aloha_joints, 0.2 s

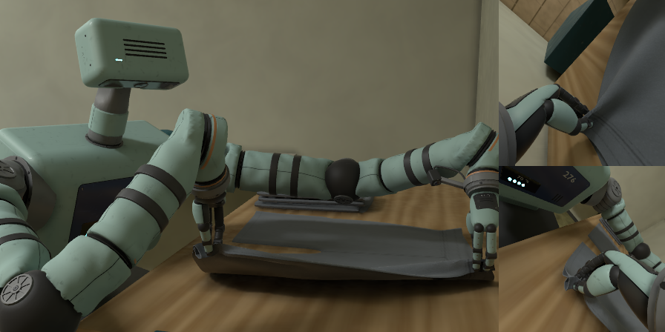R joints 85 34 -31 117 142 -117 17, 396 -4 76, 0 -1 -100, -49 87 0, 0, tips 11 35 104, 18 46 105, 4 48 105. L joints 87 54 -27 53 121 -105 -15, 711 293 40, 0 0 -100, -49 87 0, 1, tips 12 -28 105, 18 -42 106, 3 -41 106. Torso joints 86. Base. Camera 1002 -621 325, -64 76 -14, 76 65 0
[1.517, 0.948, -0.471, 0.923, 2.119, -1.825, -0.270, 0.01, 0.012, -0.028, 0.105, 0.018, -0.042, 0.106, 0.003, -0.041, 0.106, 1.485, 0.600, -0.542, 2.037, 2.482, -2.048, 0.297, 0.00, 0.011, 0.035, 0.104, 0.018, 0.046, 0.105, 0.004, 0.048, 0.105, 0.086, 0.000, 0.000, 0.000]

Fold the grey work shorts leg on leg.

[1.532, 0.955, -0.472, 0.917, 2.134, -1.845, -0.259, 0.00, 0.018, -0.065, 0.084, 0.014, -0.016, 0.089, 0.005, -0.028, 0.097, 1.571, 0.582, -0.547, 2.012, 2.515, -2.032, 0.345, 0.00, 0.018, 0.068, 0.083, 0.016, 0.025, 0.093, 0.004, 0.035, 0.099, 0.086, 0.000, 0.000, 0.000]
